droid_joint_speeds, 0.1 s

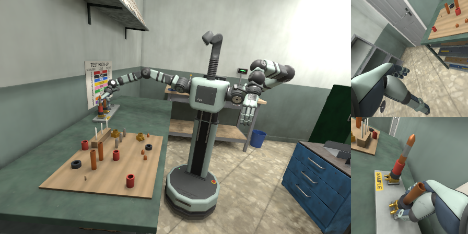R joints 139 68 -36 48 -40 -41 -17, 408 -678 63, 10 30 -95, 95 -31 0, 40, tips 13 13 104, 20 66 105, 6 66 105, -8 34 55. L joints 151 49 50 110 65 -8 -33, 504 266 243, 0 0 -100, -100 0 0, 81, tips 13 10 103, 18 -89 104, 3 -89 105, -11 -90 102. Torso joints 706. Base. Camera 1244 234 455, -87 -35 -34, -41 91 11

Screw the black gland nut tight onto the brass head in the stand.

[-0.44, 0.32, 1.48, -0.44, 1.08, -1.01, -1.23, 0.63, 0.000, 0.000, 0.000, 0.000, -0.009, 0.000, 0.000, 0.000, 0.000, 0.000, 0.000, 0.000, 0.00, 0.01, 0.00, 0.00, 0.00, 0.00, -0.01, 0.00, 0.000, 0.000, 0.000, 0.000, 0.000, 0.000, 0.000, 0.000, 0.000, 0.000, 0.000, 0.000, -0.002, 0.000, 0.000, 0.00]
